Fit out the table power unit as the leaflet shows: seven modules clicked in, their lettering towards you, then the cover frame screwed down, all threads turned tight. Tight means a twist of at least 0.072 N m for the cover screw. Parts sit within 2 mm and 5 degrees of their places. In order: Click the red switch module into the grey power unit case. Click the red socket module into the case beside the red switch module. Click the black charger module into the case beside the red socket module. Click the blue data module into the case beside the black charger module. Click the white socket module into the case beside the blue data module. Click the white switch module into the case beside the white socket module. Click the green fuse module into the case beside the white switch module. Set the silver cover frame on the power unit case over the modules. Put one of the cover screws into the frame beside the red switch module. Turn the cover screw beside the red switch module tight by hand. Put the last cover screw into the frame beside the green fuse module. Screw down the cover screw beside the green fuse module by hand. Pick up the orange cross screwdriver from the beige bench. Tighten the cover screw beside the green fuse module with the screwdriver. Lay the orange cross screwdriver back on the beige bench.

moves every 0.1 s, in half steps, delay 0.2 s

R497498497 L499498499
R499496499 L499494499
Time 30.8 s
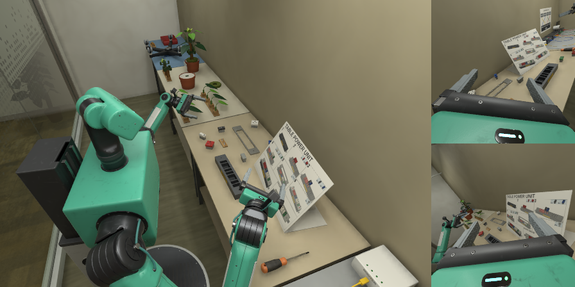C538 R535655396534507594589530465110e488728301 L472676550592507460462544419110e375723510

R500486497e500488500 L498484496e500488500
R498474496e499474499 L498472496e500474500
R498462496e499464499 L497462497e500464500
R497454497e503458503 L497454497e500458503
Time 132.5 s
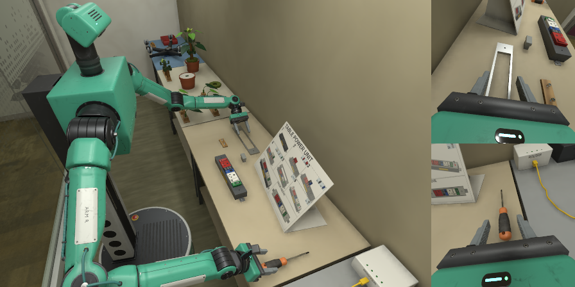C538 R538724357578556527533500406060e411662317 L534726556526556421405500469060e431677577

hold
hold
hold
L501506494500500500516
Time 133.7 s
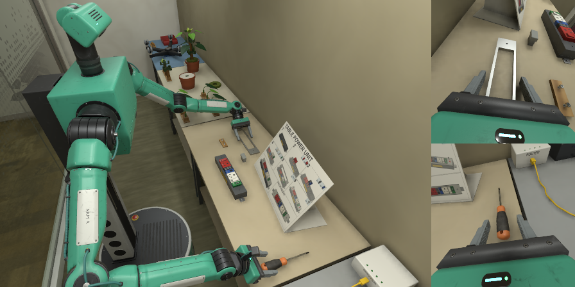C538 R538725357578556527533499405060e411663318 L536734552525556421405500470076e436677572

L498498500500500500460
L498498500500500500460
L498498500500500500460
L498498502500500500490
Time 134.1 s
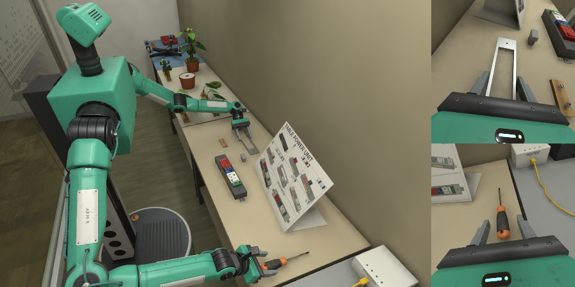C538 R538725357578556527533499405060e411663318 L536734552525556421405500470058e436677572

L498486502500500500490
L498466500500500500490
R498496502 L496440496
L493416489
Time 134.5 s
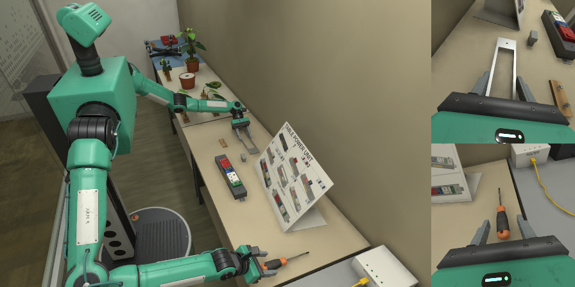C538 R538725357578556527533499405060e411663318 L536731552525556421405500470058e434677573

L484422462
L472450423
L463480396
L461492389498500500500e460536482
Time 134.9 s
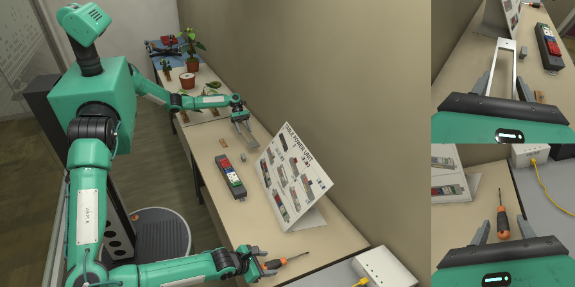C538 R538725358578556527533499405060e411663318 L533717543525557421405500470058e426681576

L461498387e464532478
L459500387500500500500
L459500387
L459498389
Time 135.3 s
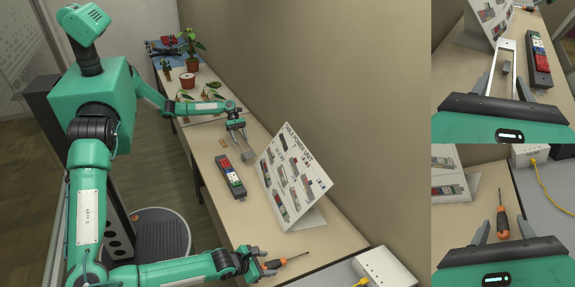C538 R538725357578556527533499405060e411663318 L524716518526556422405500469058e417689571

L459498389
L459500387
L461500391
L464500400
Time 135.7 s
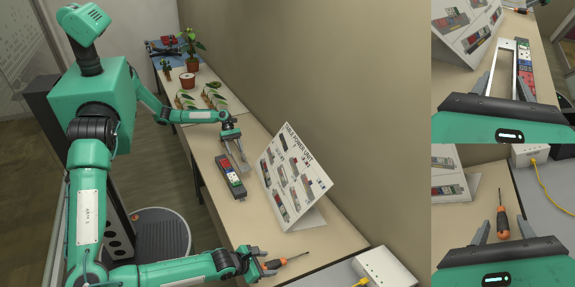C538 R538725357578556527533499405060e411663318 L516716493526556422405500469058e412695563

L469502416
L478508441
L487510469
hold
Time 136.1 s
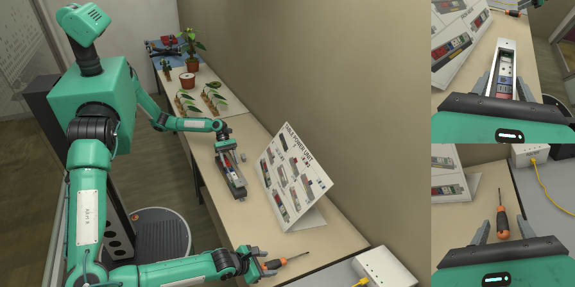C538 R538725357578556527533499405060e411663318 L509718474526556421405500469058e409699555

L496498502500498500500
hold
hold
L500498502
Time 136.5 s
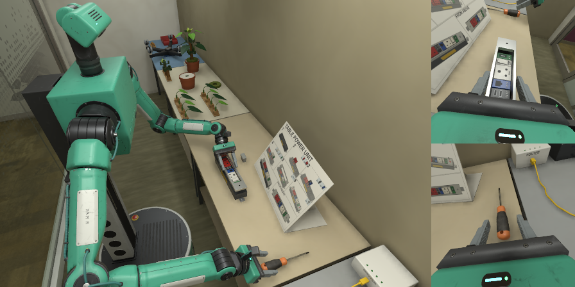C538 R538725357578556527533499405060e411663318 L509719473526556422405500468058e409700554

L498502504
L498504504498498500500
L498508504
L496508502
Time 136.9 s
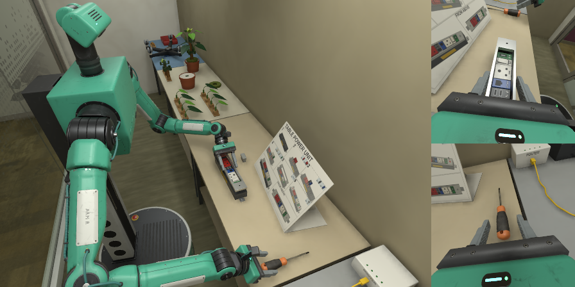C538 R538725357578556527533499405060e411663318 L509719473527556421405500468058e408700554

L496510502
L498510502
L498508502
L498510502
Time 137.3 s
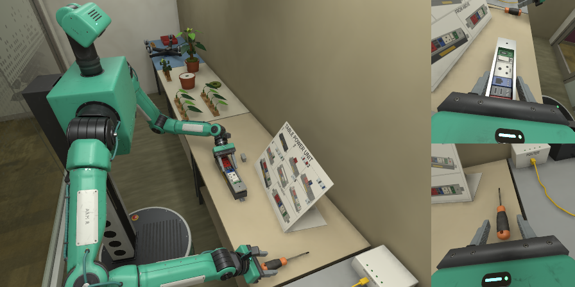C538 R538725357578556527533499405060e411663318 L509722473527555421405500468058e408701553

L498510502
L498508502
L498508504
L498510504
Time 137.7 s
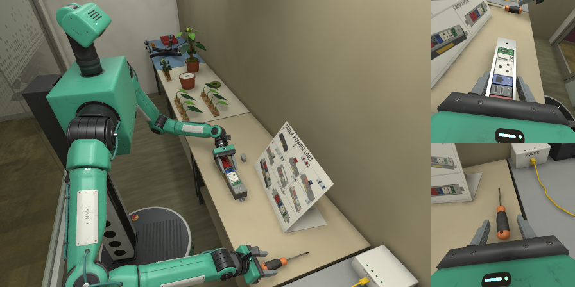C538 R538725357578556527533499405060e411663318 L509724473527556421405500468058e407701552

L498512504
L498498502
hold
hold
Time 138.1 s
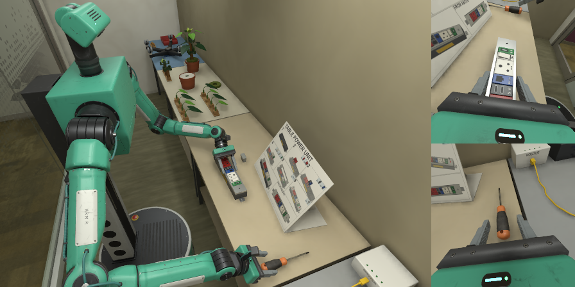C538 R538725357578556527533499405060e411663318 L509724473527555421405500468058e407701552

hold
hold
hold
L498498502502500500518
hold
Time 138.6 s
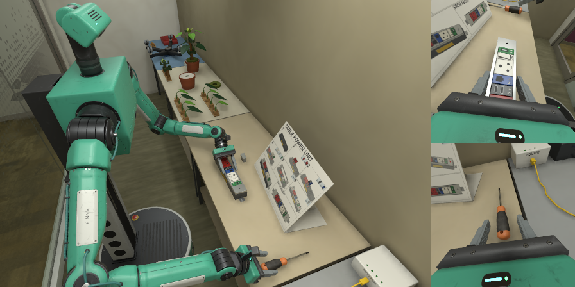C538 R538725357578556527533499405060e411663318 L509724473527555421405500468058e407701552

hold
hold
L498490504502500500500
L497474510504504500500
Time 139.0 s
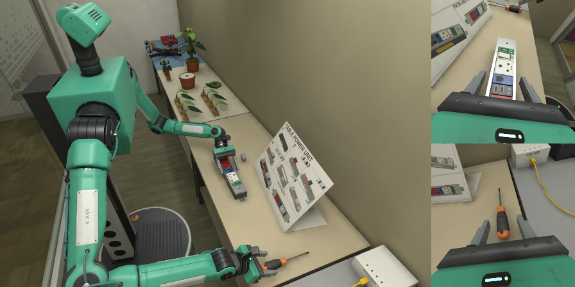C538 R538725357578556527533499405060e411663318 L509724473527556421405500468076e407701552

L493466531512514503500
L487470567525528507500
L484480599539542508500
L480492619548552507500
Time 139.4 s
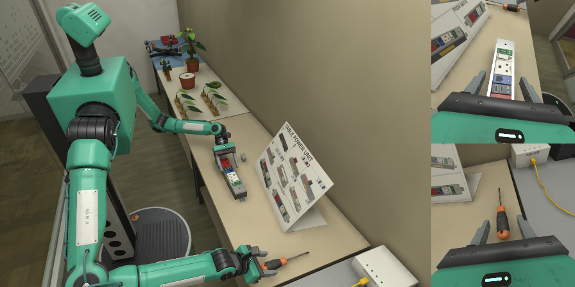C538 R538725357578556527533499405060e411663318 L508720478520562424403501475076e413697559

L481498629552556503500
L482498633553558497500
L484498635551558491500
L486498635550556485500
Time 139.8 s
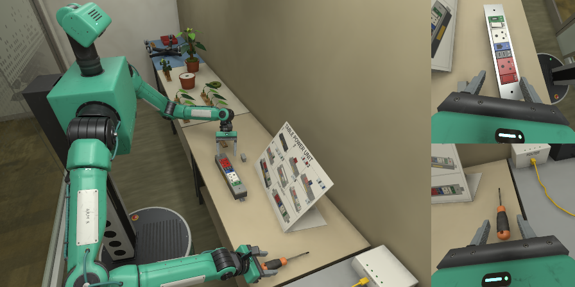C538 R538725357578556527533499405060e411663318 L504718503494586449401501513076e425682575

L488500631548554481500
L491506622544552478500e490448561
L494514596534542481500
L498528558519524490500
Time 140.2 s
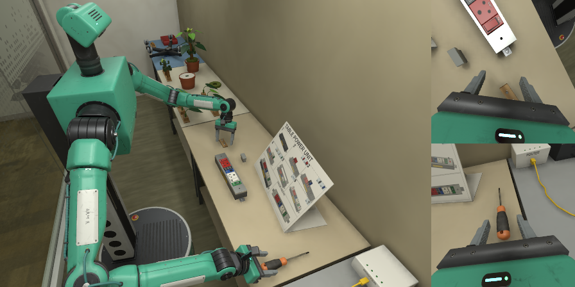C538 R538725357578556527533499406060e411663318 L502719532493599487415501552076e425671589

L498530524507510495500
L497516508
hold
hold
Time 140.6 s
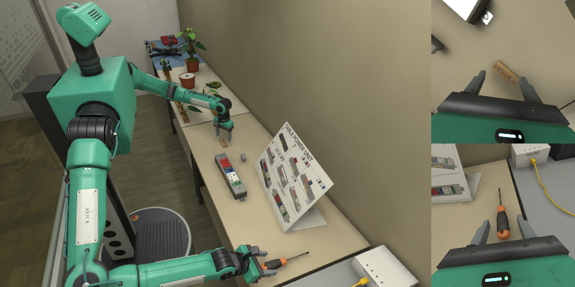C538 R538725357578556527533499405060e411663318 L502724543500600501424500565076e422669592

L502514498500500500460
L507530495500500500460
L505536494500500500460
L502534498500500500480
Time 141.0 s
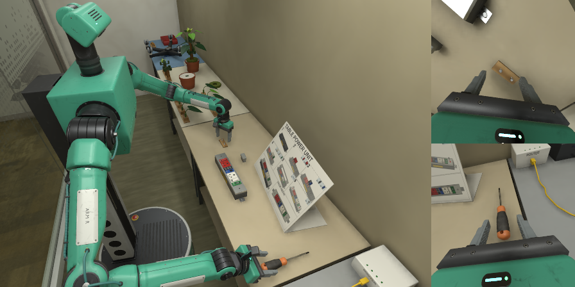C538 R538725357578556527533499405060e411663318 L503727543500600501424499565053e423670591

L500520500
hold
hold
L496500502500500500478
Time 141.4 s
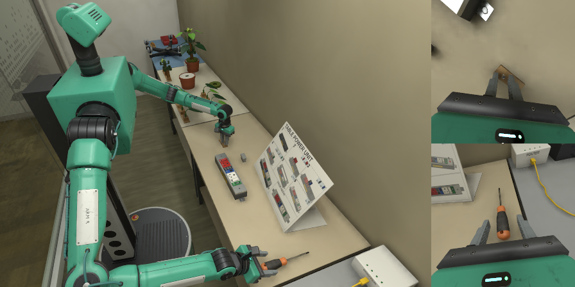C538 R538725357578556527533499405060e411663318 L504733542500600501424499565022e423672589

hold
hold
hold
L498496500
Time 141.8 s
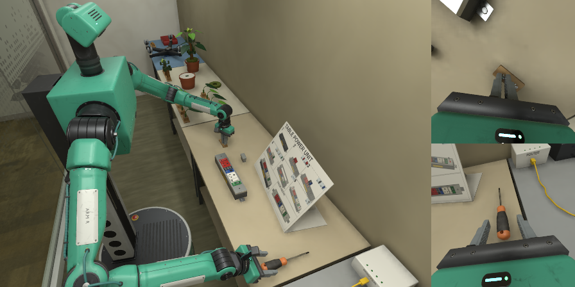C538 R538725357578556527533499405060e411663318 L503733542500600501424499565008e423672589

L498480500
L500460500
L498434496500496500500
L496420483500488500500
L491436451500464500500e522502484
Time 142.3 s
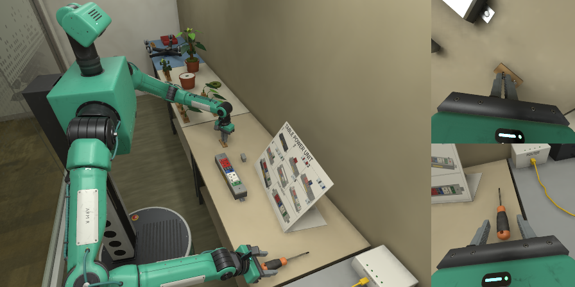C538 R538725357578556527533499405060e411663318 L503724541500600501423499564008e424670591

L487464416500440500500e527526457
L484486398500428500500e525544436
L485498394500424500500e520550424
L484502400500428498500e516548421
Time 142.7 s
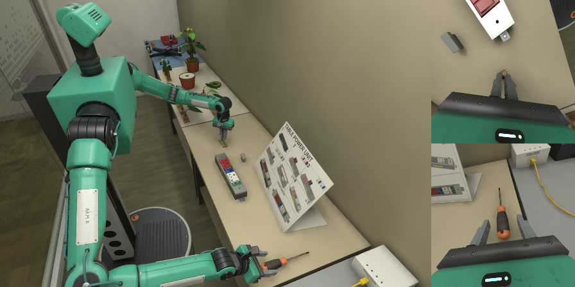C538 R538725357578556527533499405060e411663318 L501715525500600500405500530008e428674583

L485504412500436498500
L489512436500454500500
L492516461500472500500
L496512483500486498500
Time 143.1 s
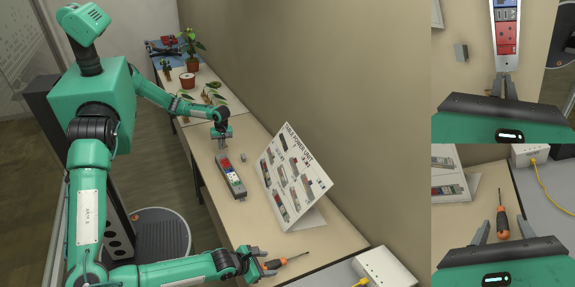C538 R538725357578556527533499405060e411663318 L498717506500600500401500483008e430684567

hold
hold
L498498502500500500500
hold
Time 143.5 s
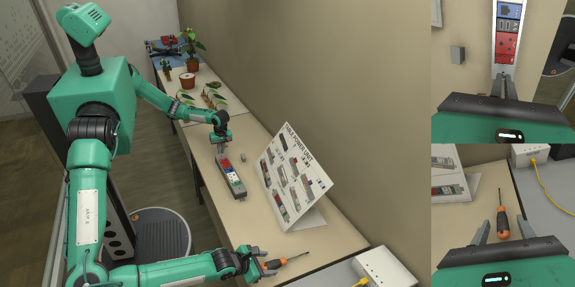C538 R538725357578556527533499405060e411663318 L498718504500600500403500477008e429685565

L500500502
L500504504
L498506504
L496508502
L498510502
L498510502
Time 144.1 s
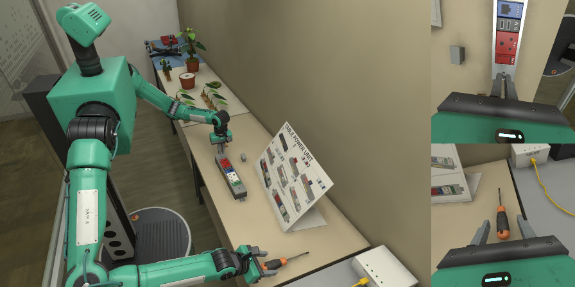C538 R538725357578556527533499405060e411663318 L498719504500600500403500477008e429686565

L498510502
L498508500
L498508500
L498510502
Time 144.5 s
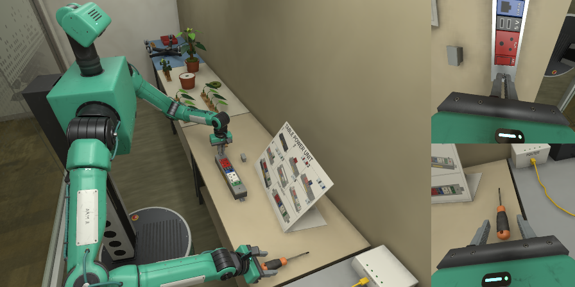C538 R538725357578556527533499405060e411663318 L498722504500600500403500477008e428686565

L498512502
L498510502
L498498502
hold
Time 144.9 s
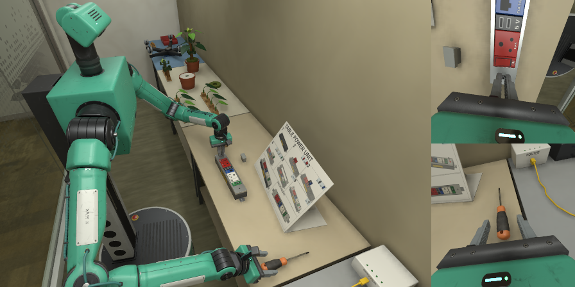C538 R538725357578556527533499406060e411663318 L498724504500600500403500477008e428687565

hold
hold
hold
hold
L500498502500548500500
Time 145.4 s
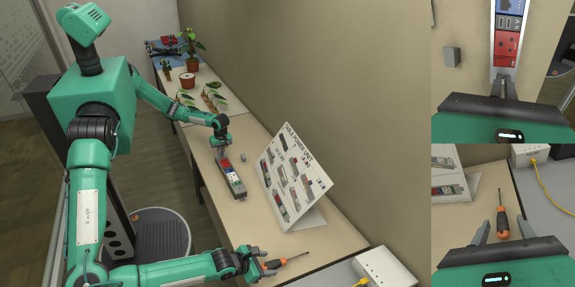C538 R538725357578556527533499405060e411663318 L498724504500600500403500477008e428687565

L500498502498596500500
L500498502498612500500e530458537
L500498502498614500500
L500498502498616500500
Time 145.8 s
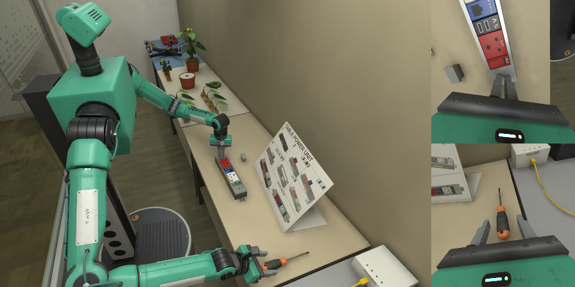C538 R538725357578556527533499405060e411663318 L498724504500600500406500533008e432681570

L498498502498616500500
L498498502500614500500e528456523
L498496502500614500500
L498496502498616500500
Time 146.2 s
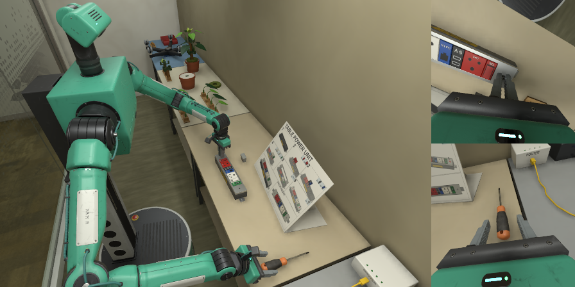C538 R538725357578556527533499405060e411663318 L498724504500600500465500594008e437672576

L498496502498616500500
L498496504498614500500
L498496504500614500500e525460513
L500496504500616500500
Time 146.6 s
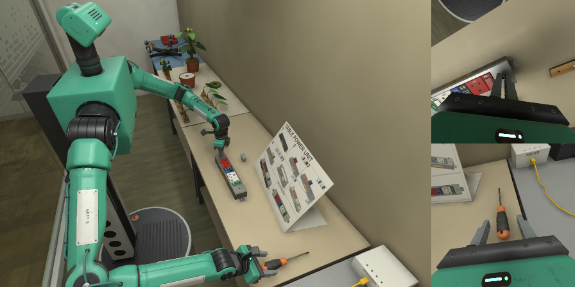C538 R538725357578556527533499405060e411663318 L498724504500600499549501587008e442665580

L500496504500616500500
L500496504498614498500
L500496504498614498500
L502496504500614498500e524462504
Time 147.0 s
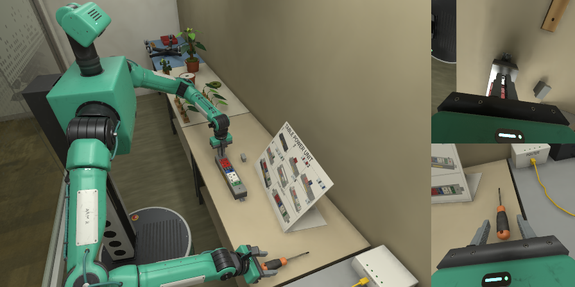C538 R538725357578556527533499405060e411663318 L498724504500600499598500518008e446657582

L502496504500616498500
L502496504500616498500
L502496504500614498500
L504494504498614498500
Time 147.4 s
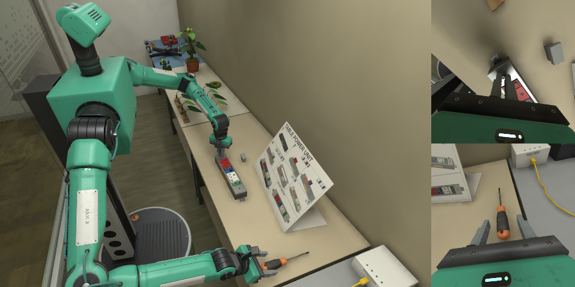C538 R538725357578556527533499405060e411663318 L497724504500600500577500436008e450650583

L504494504498616498500
L504494502498616498500e518466498
L504494502498606498500
L504494502498566498500
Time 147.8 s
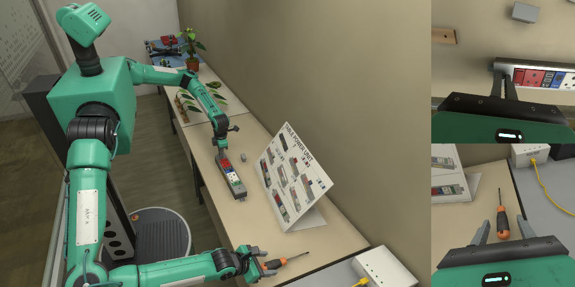C538 R538725357578556527533499405060e411663318 L497724504499600500500500400008e453644583

hold
L504494502500504498500
hold
L498498502500500500500
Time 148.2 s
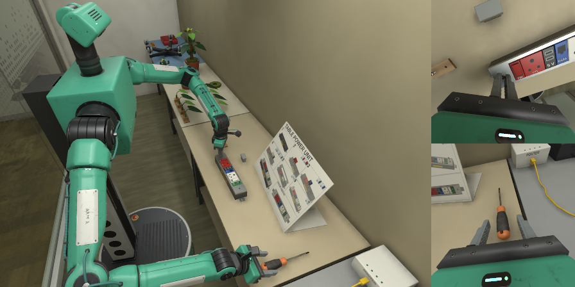C538 R538725357578556527533499405060e411663318 L497724504499600500471500404008e454642583

hold
hold
hold
L502496502500450496510
L504494502502402496508
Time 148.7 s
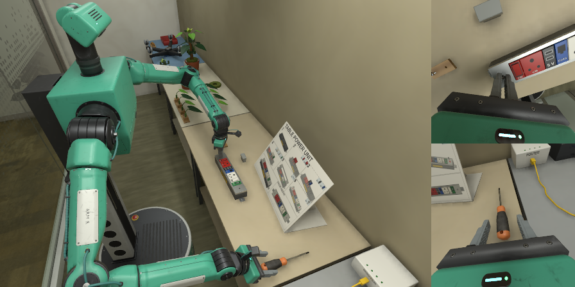C538 R538725357578556527533499405060e411663318 L497724504499600500471499404008e454642583

L502496502502386500500
L498500500500386500500
L498500500500386500500
L498498502502386500500e488524497
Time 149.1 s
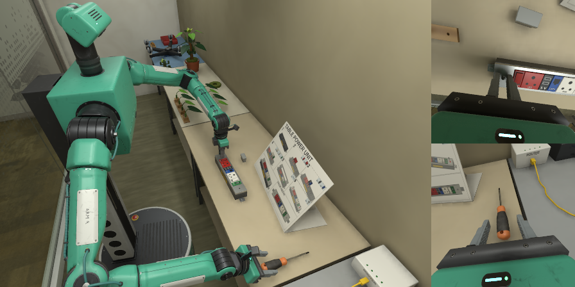C538 R538725357578556527533499405060e411663318 L498724504500600500548500412016e451648583

L498498502502386500500
L498500500502386500500
L498500502502386500500
L498498502502386500500
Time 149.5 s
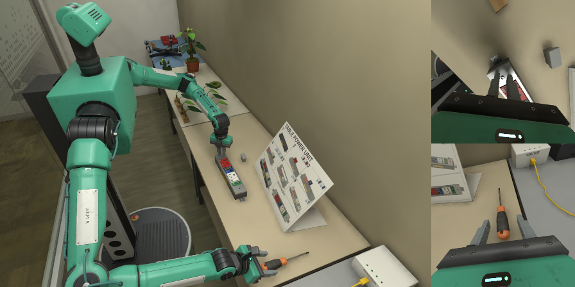C538 R538725357578556527533499405060e411663318 L498724504500600500598500481016e448654582

L496498502500386500500
L496500502502386498500e485530492
L498500502502386500500
L500498500502386500500
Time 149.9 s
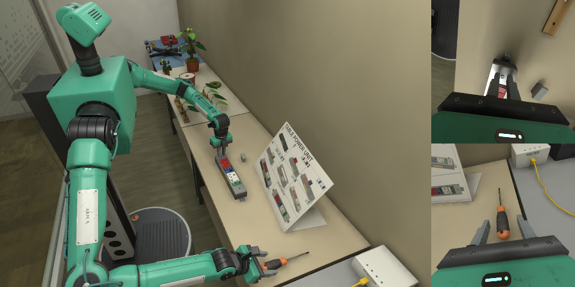C538 R538725357578556527533499405060e411663318 L498724504500600500578500563016e444661581

L498500502502384500500
L496500502502386500500
L496498502502386498500
L498498502502386498500e480532482
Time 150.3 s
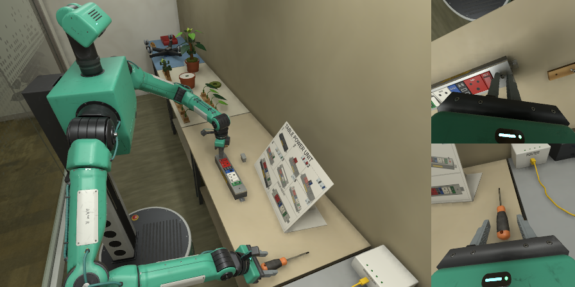C538 R538725357578556527533499405060e411663318 L498724504499600500502500600016e439669578

L498500500500386500500
L498500500500386500500
L498500502502386498500
L498498502502386498500e477538469
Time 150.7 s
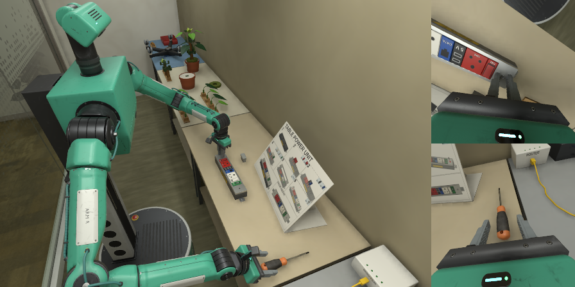C538 R538725357578556527533499405060e411663318 L498724504500600499425500566016e434677573

L498500502502386500500
L498500502502394500500
L498500502502434500500
L498498500500478498500
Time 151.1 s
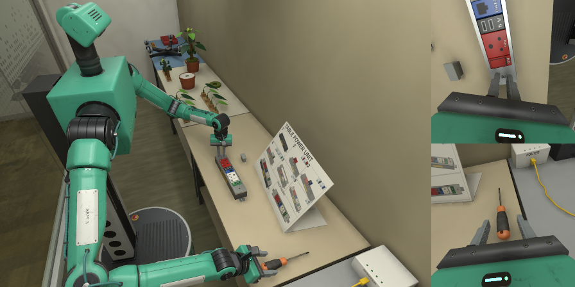C538 R538725357578556527533499405060e411663318 L498724504500600500401500487016e428686565

hold
L498498502500500500500
hold
L498498502500508500484
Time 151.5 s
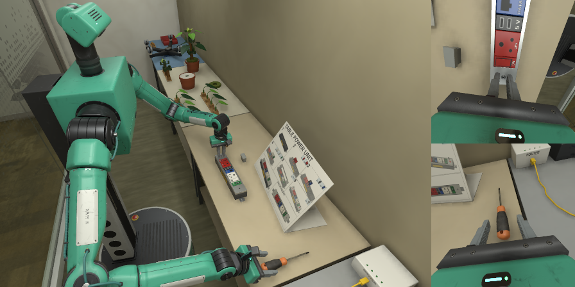C538 R538725357578556527533499405060e411663318 L498724504500600500403500477016e427687564

L500498502500550500500e518478522
L500498502498592500500
L500498502498610500500
L500498502498614500500e529456535
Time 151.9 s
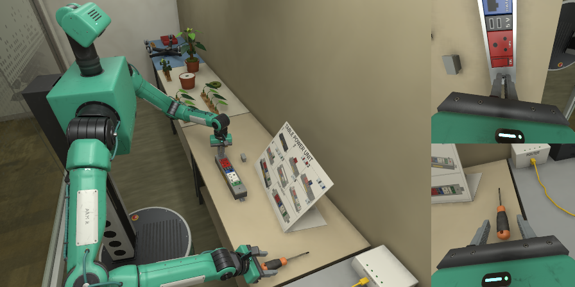C538 R538725357578556527533499405060e411663318 L498724504500600500401500512007e430683568

L500498502498616500500
L498498502498616498500
L498498502498616498500
L498496502498616500500e528458521
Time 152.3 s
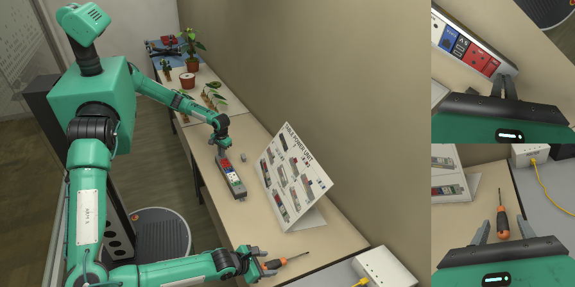C538 R538725357578556527533499405060e411663318 L498724504500600500446500584007e436675575

L498496502500614500500
L498496504500614500500
L498496504498614500500
L498496504498614500500e525460513
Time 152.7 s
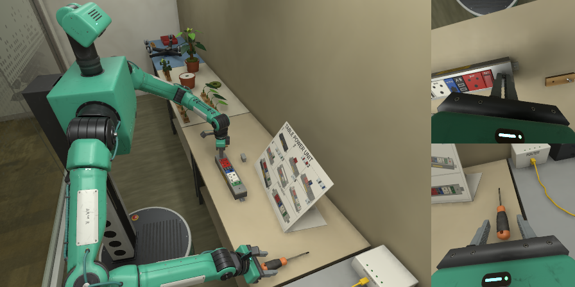C538 R538725357578556527533499405060e411663318 L498724504500600500530500596007e441666579

L500496504500614500500
L500496504500616500500
L500496504500616500500
L500496504500614498500
